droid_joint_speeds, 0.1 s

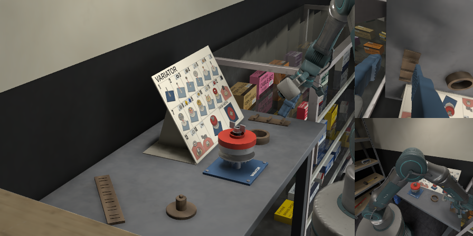R joints 43 34 101 36 41 -89, 535 -333 48, 38 18 -91, -33 94 5, 71. Torso joints 92. Base. Camera -420 1112 719, 67 -64 -38, -70 -72 -1

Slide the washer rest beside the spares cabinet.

[0.00, -0.01, 0.02, 0.00, 0.00, 0.00, 0.21, 0.000, 0.000, 0.000, 0.00]
